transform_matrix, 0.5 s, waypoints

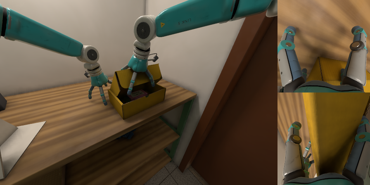R 579 7 978, 30 22 -93, -94 23 -25, 126, tips 0 -76 121, 91 0 111, 0 94 110, -76 0 121. L 614 165 887, 16 -15 -98, 96 23 13, 126, tips 0 85 116, 84 0 116, 0 -85 116, -85 0 116. Base. Head -2 29. Camera 167 -3 1146, 87 -3 -49, -3 -100 0
right matrix: -0.155 -0.942 0.298 0.579 -0.950 0.226 0.218 0.007 -0.272 -0.249 -0.929 0.978; gripper: 0.126; thumb: 0.000 -0.076 0.121; index: 0.091 0.000 0.111; middle: 0.000 0.094 0.110; ring: -0.076 0.000 0.121
left matrix: -0.209 0.964 0.165 0.614 0.961 0.234 -0.145 0.165 -0.178 0.128 -0.976 0.887; gripper: 0.126; thumb: 0.000 0.085 0.116; index: 0.084 0.000 0.116; middle: 0.000 -0.085 0.116; ring: -0.085 0.000 0.116
base: 0.000 0.000 0.000
head: -0.029 0.515

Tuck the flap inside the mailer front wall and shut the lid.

right matrix: -0.144 -0.927 0.345 0.583 -0.939 0.238 0.249 0.011 -0.313 -0.289 -0.905 0.986; thumb: 0.000 -0.086 0.116; index: 0.090 0.000 0.111; middle: 0.000 0.092 0.111; ring: -0.071 0.000 0.122
left matrix: -0.198 0.966 0.164 0.613 0.964 0.223 -0.148 0.163 -0.180 0.129 -0.975 0.887; ring: -0.091 0.000 0.112
head: -0.026 0.514
